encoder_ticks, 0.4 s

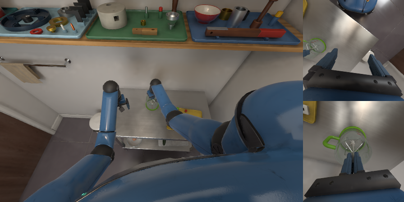R joints 3 29 56 2 -73 -11, 642 -237 120, 20 3 -98, -13 99 0, 9. L joints -22 24 90 0 -114 22, 531 31 268, 0 0 -100, 0 100 0, 94. Torso joints 845. Base. Camera 97 -25 958, 51 -19 -84, -35 -94 0
2083,2373,2682,2075,1219,1922,9,1795,2324,3074,2048,746,2301,94,845,0,0,2048

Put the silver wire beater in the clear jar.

2083,2380,2645,2075,1249,1921,0,1795,2324,3073,2048,746,2301,94,845,0,0,2048
